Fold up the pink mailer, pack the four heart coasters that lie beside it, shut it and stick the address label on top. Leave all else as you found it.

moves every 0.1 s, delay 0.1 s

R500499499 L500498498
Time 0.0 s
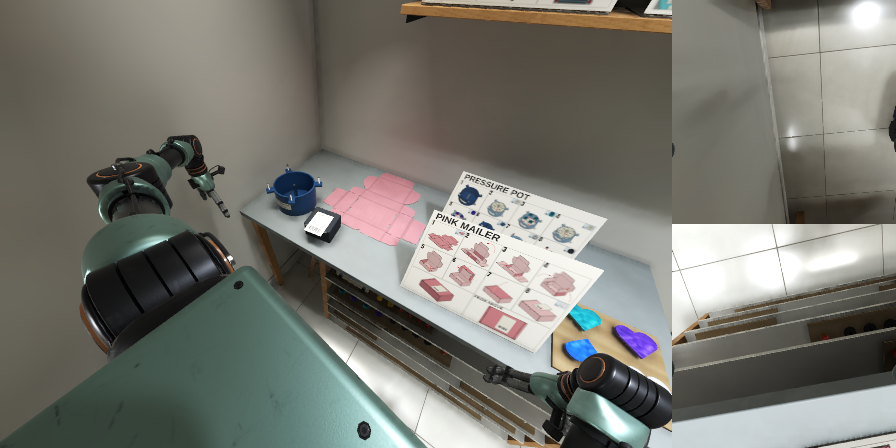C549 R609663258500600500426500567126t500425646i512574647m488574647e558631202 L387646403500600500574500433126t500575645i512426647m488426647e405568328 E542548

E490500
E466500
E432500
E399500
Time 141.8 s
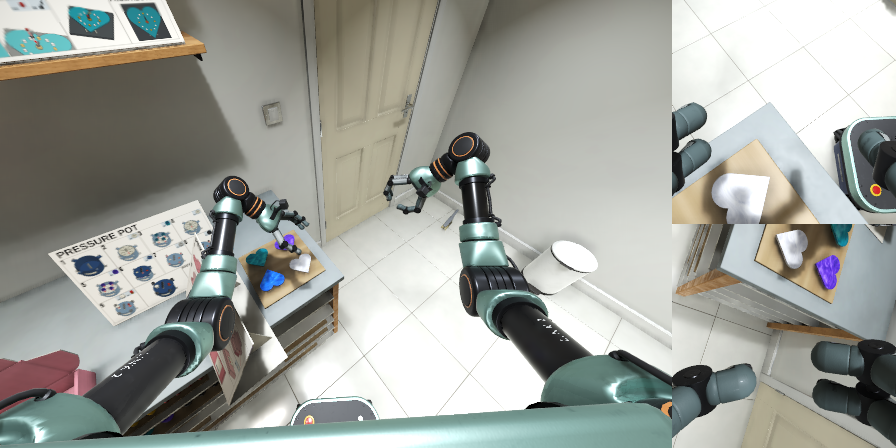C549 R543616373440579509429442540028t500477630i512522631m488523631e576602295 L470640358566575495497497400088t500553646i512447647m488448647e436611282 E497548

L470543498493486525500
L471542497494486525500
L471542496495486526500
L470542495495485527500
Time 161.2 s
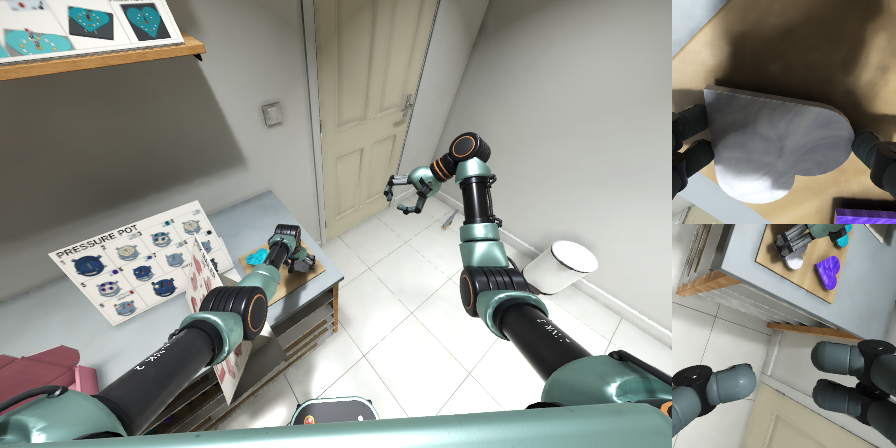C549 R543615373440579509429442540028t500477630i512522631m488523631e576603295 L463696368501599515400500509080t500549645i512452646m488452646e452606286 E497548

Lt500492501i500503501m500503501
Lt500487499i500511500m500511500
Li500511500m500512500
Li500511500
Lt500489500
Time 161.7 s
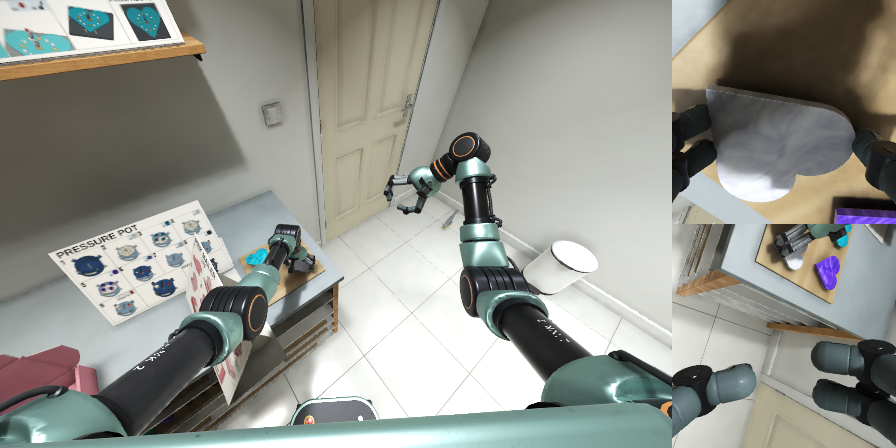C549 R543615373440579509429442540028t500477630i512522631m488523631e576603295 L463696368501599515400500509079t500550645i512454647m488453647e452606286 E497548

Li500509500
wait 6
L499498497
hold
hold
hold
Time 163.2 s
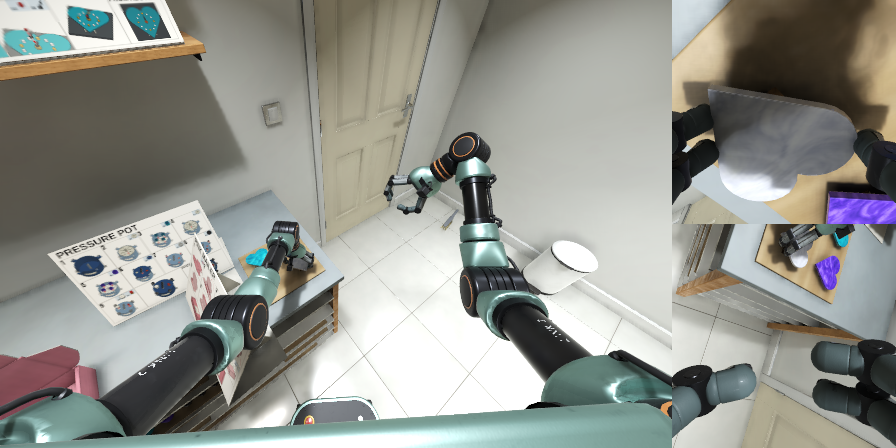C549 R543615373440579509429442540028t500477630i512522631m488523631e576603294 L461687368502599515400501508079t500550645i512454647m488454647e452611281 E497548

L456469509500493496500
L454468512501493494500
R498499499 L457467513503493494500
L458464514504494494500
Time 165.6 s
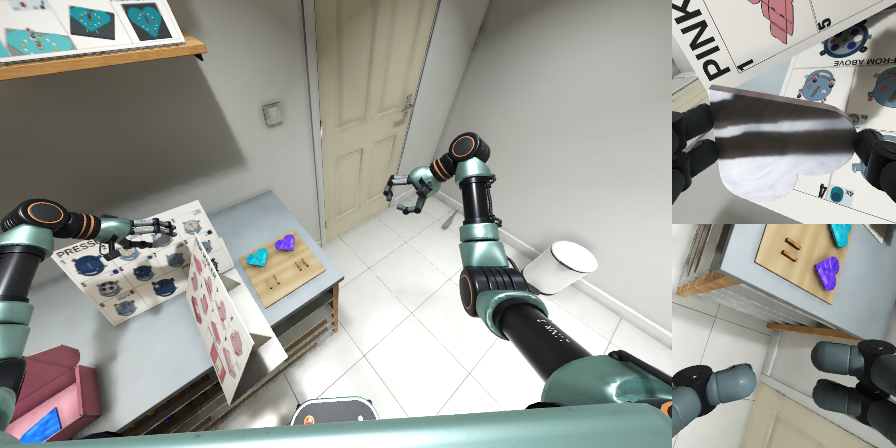C549 R543615373440579509429442540028t500477630i512522631m488523631e577603295 L367632349536582545415548479079t500550645i512454647m488454647e375593249 E497548

L480516453490498498500
L481517453490498498500
L483518453490498498500
L484519451489498498500
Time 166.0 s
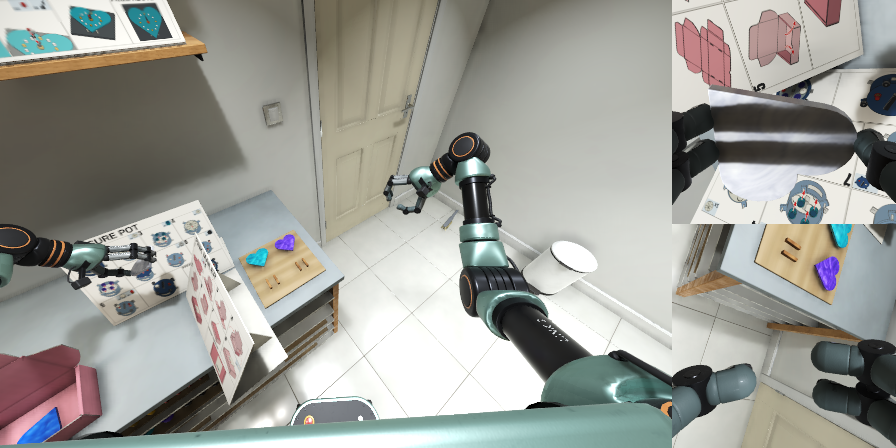C549 R543615373440579509429442540028t500477630i512522631m488523631e577603295 L358639331538586535417548470079t500550645i512454647m488454647e368585237 E497548

L485518451488498499500
L485518451488497500500
L485518451488497500500
L485518451489497500500
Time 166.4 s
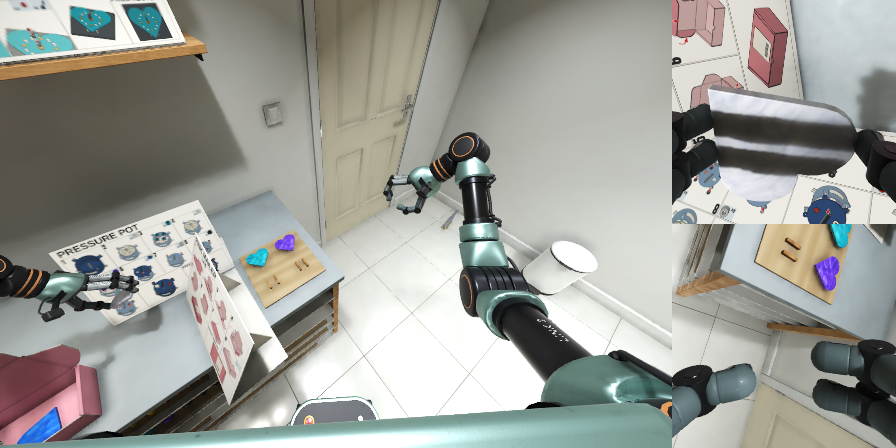C549 R543615373440579509429442540028t500477630i512522631m488523631e577603295 L351648311538590522420544460079t500550645i512454647m488454647e364575229 E497548

L485518452489497501500
L484519451489497502500
L484519453490496503500
L482519453491496504500
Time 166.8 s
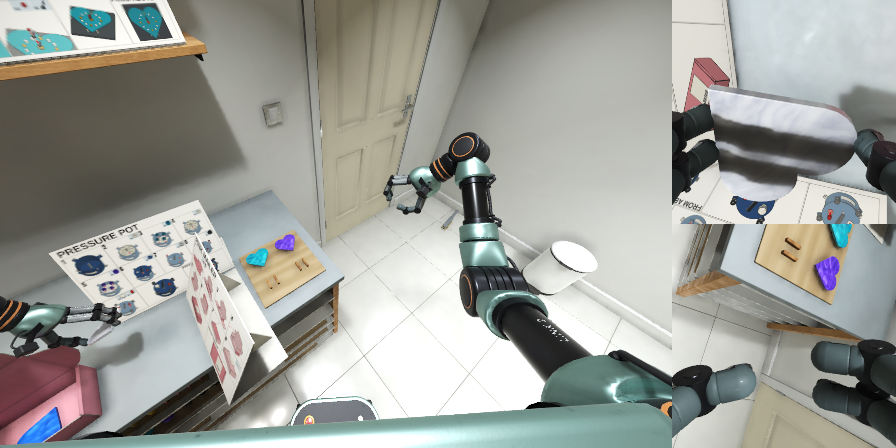C549 R543615373440579509429442540028t500477630i512522631m488523631e577603295 L344656291537593509421536450079t500550645i512454647m488454647e362567226 E497548

L481518455493496505500e497482505
L479519455494496506500e498484507
L477519457495495507500e499488508
L474520459497495509500e499495504
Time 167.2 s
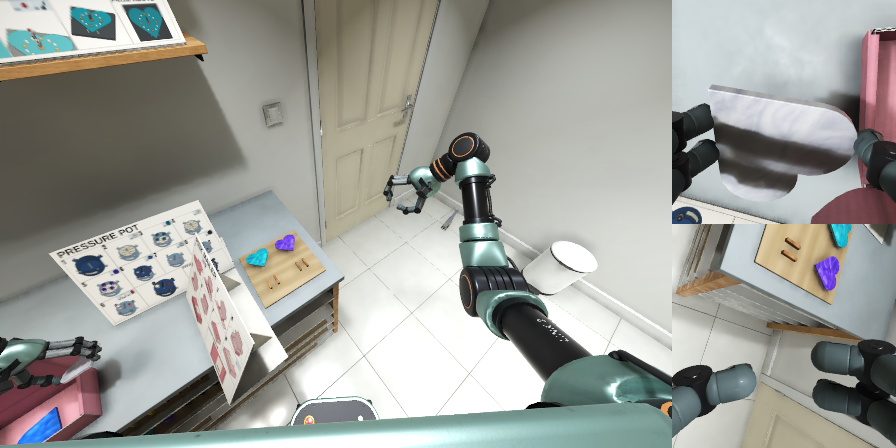C549 R543615373440579509429442540028t500477630i512522631m488523631e577603295 L335665272530595501423525442079t500550645i512454647m488454647e361560227 E497548

L470518462500495511500e500500499
L467517463502495514500e501504491
L464515465504495516500e501506487
L463513469506495517500e502510481
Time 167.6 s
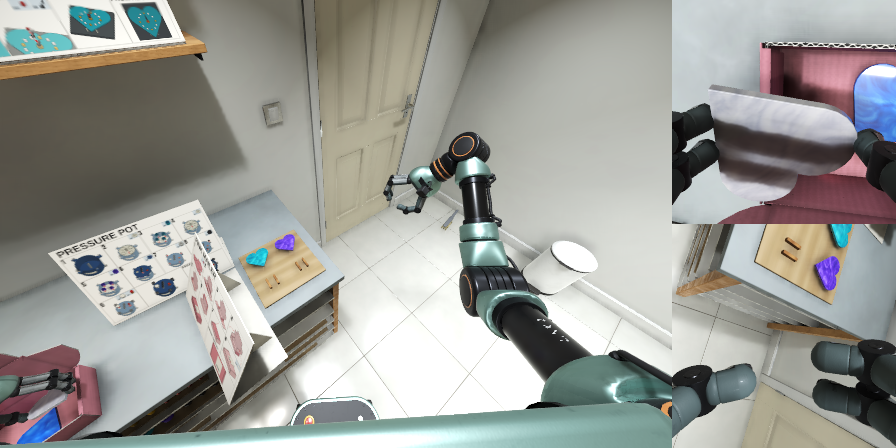C549 R543615373440579509429442540028t500477630i512522631m488523631e577602295 L322674256515599502425513436079t500550645i512454647m488454647e361559226 E497548

L464510474506495517500
L470507480506496515500
L482503489504498509500
L494500495501499504500
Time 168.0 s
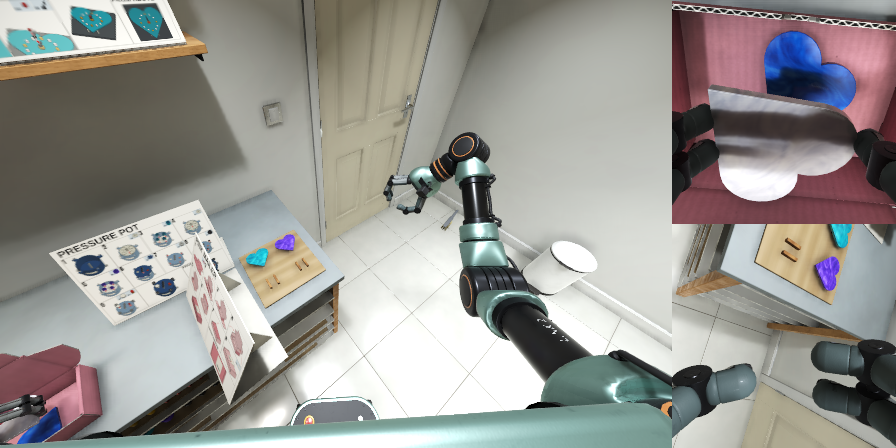C549 R544615373440579509429442540028t500477630i512522631m488523631e577602296 L307679246493599510428502431079t500550645i512454647m488454647e362564219 E497548

hold
hold
hold
hold
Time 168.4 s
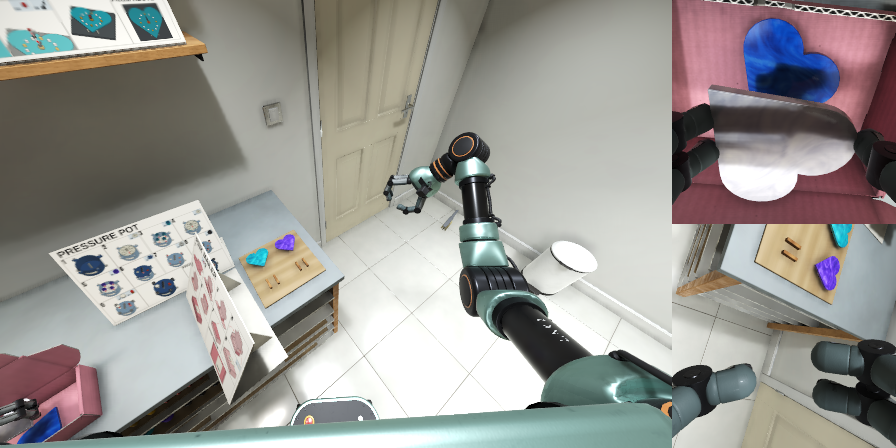C549 R544615373440579509429442540028t500477630i512522631m488523631e577602295 L305679245489599511428500430079t500550645i512454647m488454647e363564217 E497548

L502498499
L503498500
hold
hold
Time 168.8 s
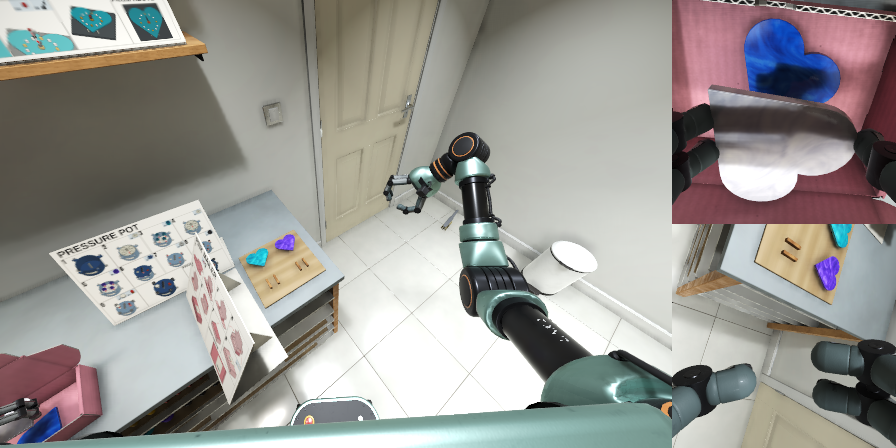C549 R543615373440579509429442540028t500477630i512522631m488523631e577602296 L305679245489599511428500431079t500550645i512454647m488454647e363564218 E497548

hold
hold
L500505499
L500512498
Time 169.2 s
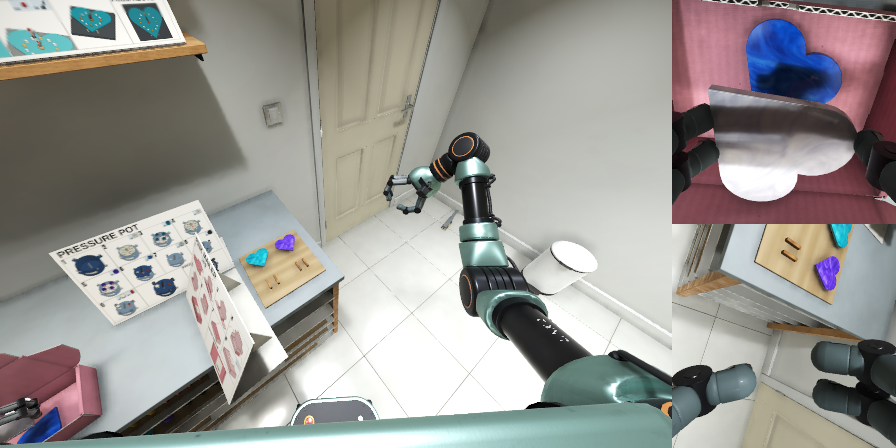C549 R543615373440579509429442540028t500477630i512522631m488523631e577602295 L305679245489599511428500431079t500550645i512454647m488454647e362564218 E497548

L501517498
L500518498
L500524499
L500529499501499501500
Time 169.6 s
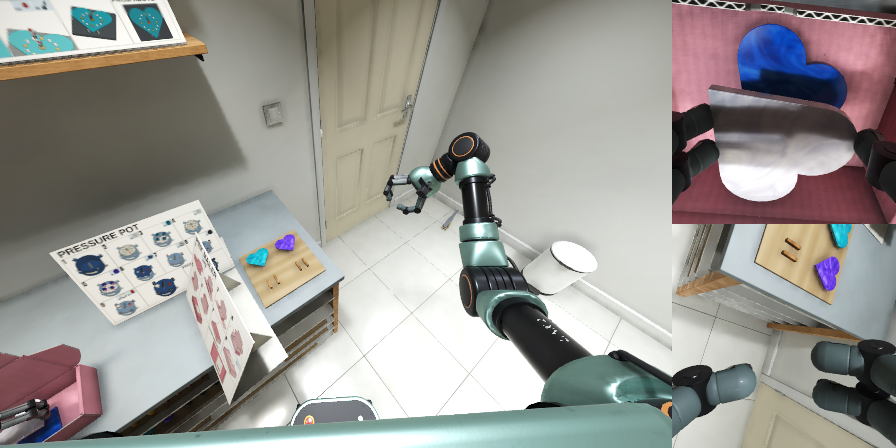C549 R543615373440579509429442540028t500477630i512522631m488523631e577602296 L304689245489599511428500431079t500550645i512454647m488454647e368582214 E497548

L501527499
L501520499500500500500t500491500i500506500m500507500
L501510500t500497500i500502500m500502500
Lt500501500i500499500m500499500
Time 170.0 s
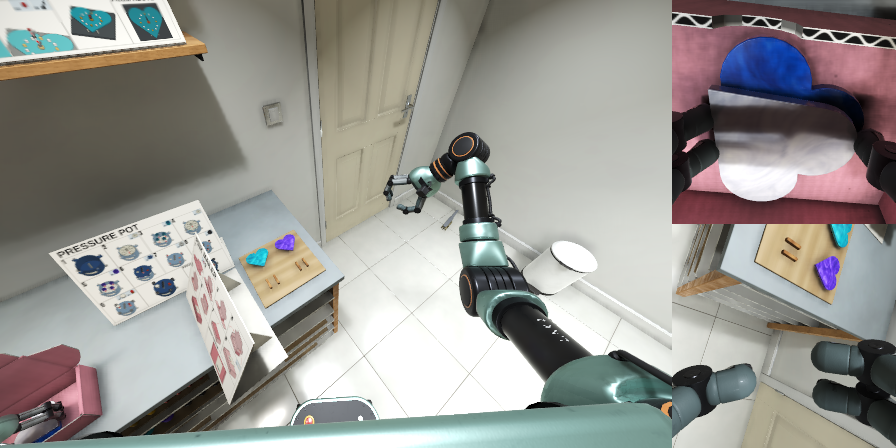C549 R543615373440579509429442540028t500477630i512522631m488523631e577602295 L305698245490599512428501430079t500550645i512454647m488453647e373593219 E497548

Lt500502500i500498500m500498500
Lt500503500i500497500m500497500
Lt500504500i500496500m500496500
Lt500506500i500494500m500494500
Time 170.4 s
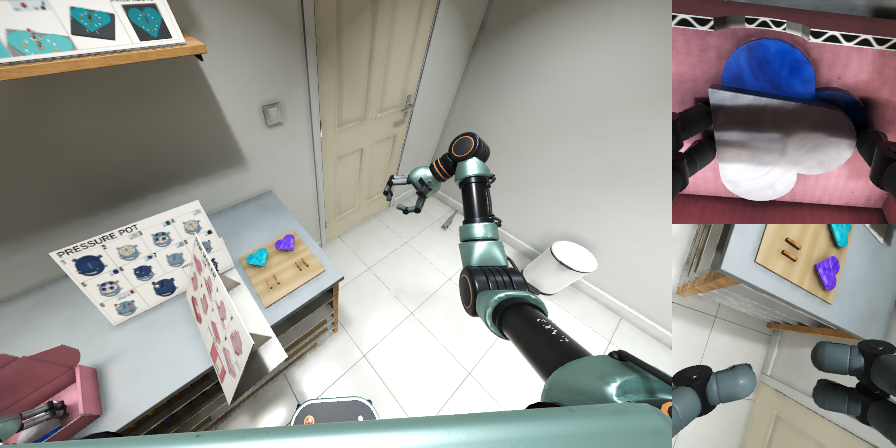C549 R543615373440579509429442540028t500477630i512522631m488523631e576602295 L304698245489599511428500430085t500553645i512451647m488451647e373594221 E497548

hold
Lt500502500
Lt500499500i500499500m500499500
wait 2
L501498499t500499500
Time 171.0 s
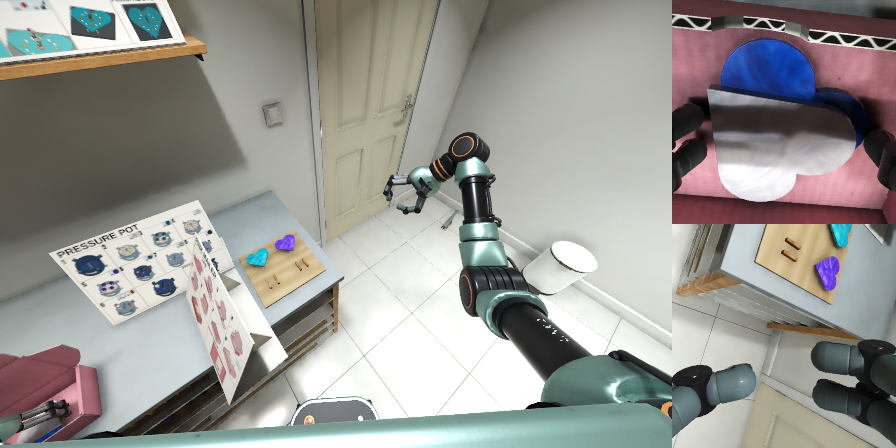C549 R543615373440579509429442540028t500477630i512522631m488523631e576602295 L304698245489599511428500430093t500556645i512446647m488446647e373594221 E497548

hold
hold
L500485499
L500472499500500501500
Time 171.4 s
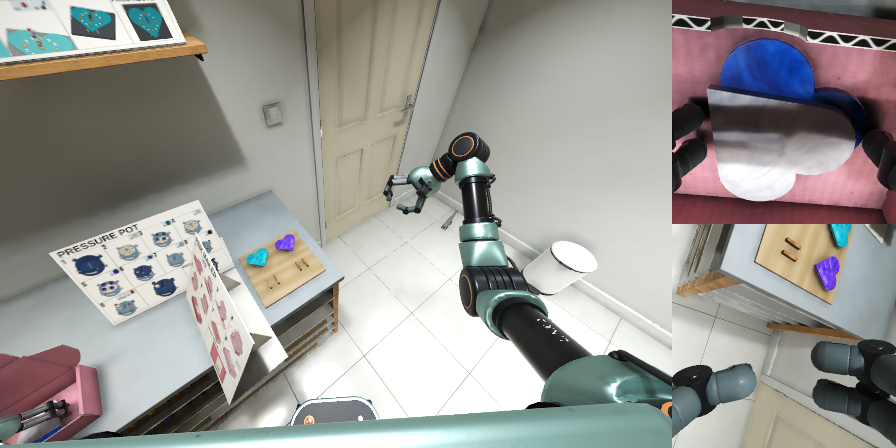C549 R543615373440579509429442540028t500477630i512522631m488523631e577602295 L304697245489599512429500430093t500556645i512446647m488446647e373592219 E497548

L501467499
L504473500500500499500
L504477502
L503477503500501499500
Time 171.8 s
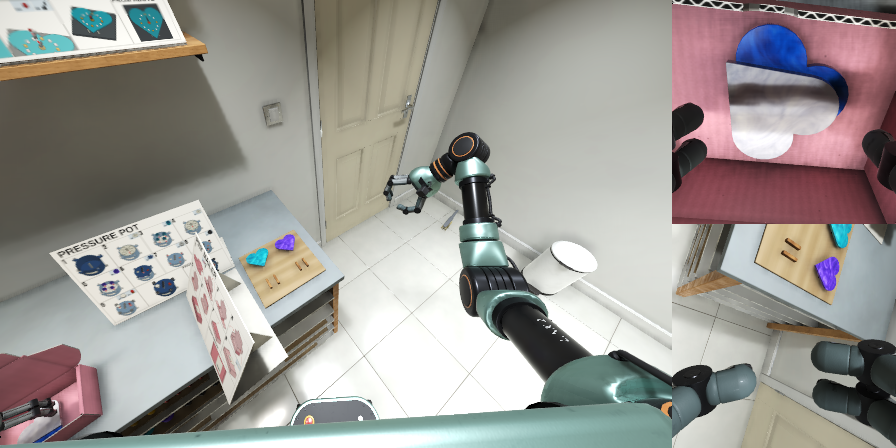C549 R543615373440579509429442540028t500477630i512522631m488523631e576602296 L305685246489599511429500430093t500556645i512446647m488446647e366576213 E497548

L503477503500501499500t500502500i500498500m500498500
L513481512499503495500t500503500i500496500m500496500
L527488526498505490500t500503500m500497500
L537491535498507488500i500498500
